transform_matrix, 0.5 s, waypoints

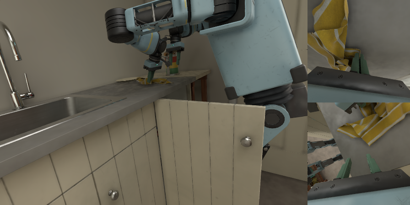R 395 -106 1019, 3 24 -97, 99 -17 -1, 46. L 474 72 941, 42 -3 -91, 7 100 0, 2. Base. Camera -97 839 1064, 57 -78 -26, -82 -56 -12
right matrix: 0.163 0.986 0.032 0.395 0.956 -0.165 0.241 -0.106 0.243 -0.008 -0.970 1.019; gripper: 0.046
left matrix: -0.903 0.074 0.424 0.474 0.068 0.997 -0.029 0.072 -0.425 0.003 -0.905 0.941; gripper: 0.002
base: 0.000 0.000 0.000

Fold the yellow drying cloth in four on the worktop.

right matrix: 0.405 0.910 0.086 0.390 0.887 -0.414 0.203 -0.096 0.221 -0.006 -0.975 1.015
left matrix: -0.909 0.048 0.414 0.473 0.043 0.999 -0.020 0.075 -0.414 -0.001 -0.910 0.965; gripper: 0.004
